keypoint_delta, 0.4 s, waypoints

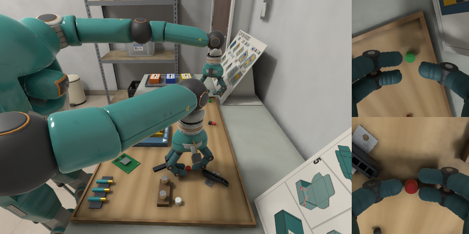R 30 413 368, 0 100 0, -98 0 -19, 17, tips 0 -18 129, 12 17 131, -12 16 130. L 154 382 792, 0 100 -1, 91 -1 -42, 17, tips 0 18 129, 12 -16 131, -12 -17 130. Base. Camera 430, -1 54 84, 100 2 0

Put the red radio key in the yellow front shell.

R500501500490499498508499501t500505500i500495500m500496500 L500500500496500502504500498t500500500i500500500m500500499
